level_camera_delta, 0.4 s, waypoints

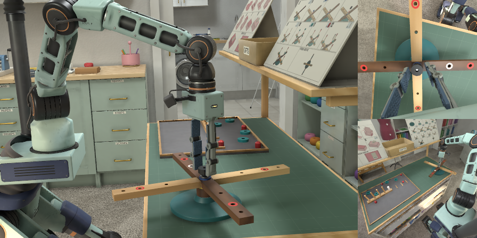R 49 345 996, 0 100 0, -52 0 85, 45. Base. Camera 1204, -1 22 97, 100 4 0

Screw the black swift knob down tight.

R501500501500496500477 B500500500
